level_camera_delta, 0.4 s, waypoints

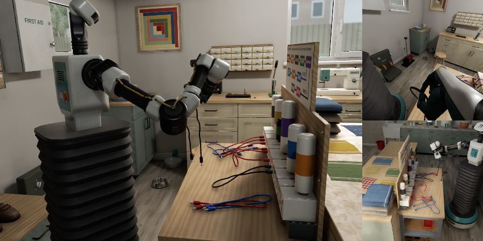R 39 234 1327, -51 86 0, 1 1 100, 0, tips 18 36 106, 19 50 108, 7 45 63, -10 43 56, -22 42 51. Base. Camera 593, -1 22 98, 100 4 0

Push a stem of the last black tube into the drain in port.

R500500499500500500501t504527479i506476478m500500500r500500500l500500500 B492492501
